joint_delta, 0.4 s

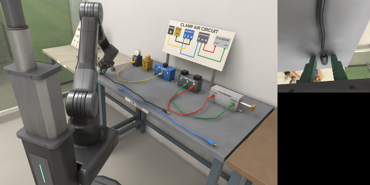R joints -19 45 76 39 39 -71, 635 234 18, 25 50 -83, -89 45 0, 29. Torso joints 400. Base. Camera -554 -466 603, 83 28 -48, 34 -94 4

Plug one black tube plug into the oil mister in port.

R500500500500500500471 B500500500
